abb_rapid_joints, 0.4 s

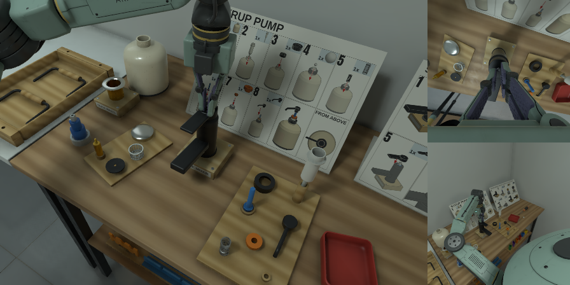R joints -28 108 79 78 -106 -104 102, 775 -131 184, 0 0 -100, 40 -92 0, 8. Torso joints 619. Camera 384 -428 589, 56 39 -73, 62 -78 5
MoveAbsJ [-28.1,107.7,78.8,78.4,-105.6,-103.9,102.4], vmax, fine, tool0;
g_MoveTo 8.2;
Set_torso [618.7];

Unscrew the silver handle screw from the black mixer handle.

MoveAbsJ [-27.6,111.4,83.4,76.9,-109.7,-100.7,50.5], vmax, fine, tool0;
g_MoveTo 0.4;
